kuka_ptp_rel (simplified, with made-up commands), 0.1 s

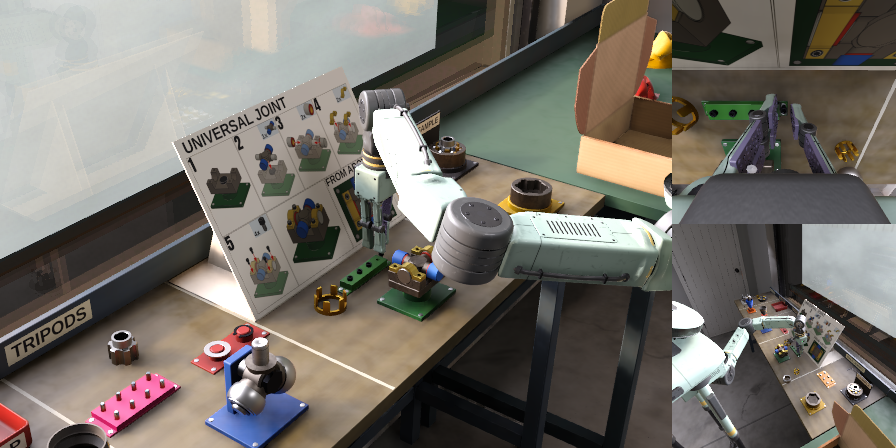R joints -30 99 82 95 -100 -97 -41, 727 -169 48, 0 0 -100, -43 -90 0, 17. Torso joints 619. Base. Camera 517 1250 876, 17 -86 -49, -98 -20 0

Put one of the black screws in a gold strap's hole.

PTP_REL {A1 -0.03, A2 -0.36, A3 0.29, A4 0.19, A5 0.35, A6 0.27, A7 -0.06}
